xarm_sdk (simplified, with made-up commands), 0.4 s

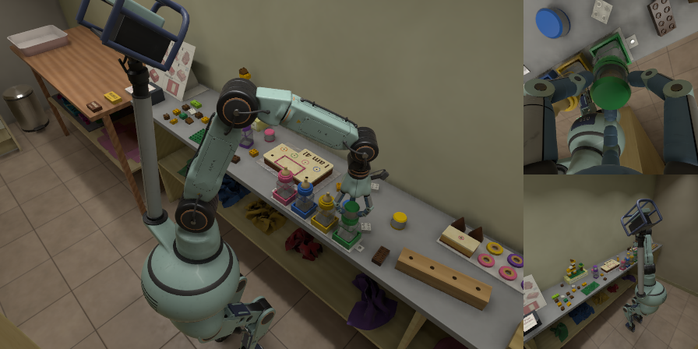R 337 -302 161, 1 0 -100, -81 -58 -1, 46, tips 0 -31 145, 26 16 145, -27 15 145. Base. Camera -340 -722 1001, 46 59 -67, 76 -65 -5
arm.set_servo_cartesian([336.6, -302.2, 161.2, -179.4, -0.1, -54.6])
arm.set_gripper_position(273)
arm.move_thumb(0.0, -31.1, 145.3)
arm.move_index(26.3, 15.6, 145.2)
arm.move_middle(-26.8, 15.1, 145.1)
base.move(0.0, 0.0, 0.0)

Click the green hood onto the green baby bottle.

arm.set_servo_cartesian([336.2, -302.1, 163.0, -179.3, 0.1, -54.6])
arm.set_gripper_position(307)
arm.move_thumb(0.0, -35.1, 146.0)
arm.move_index(29.1, 17.3, 145.6)
arm.move_middle(-29.9, 17.1, 145.5)
base.move(0.0, 0.1, 0.0)
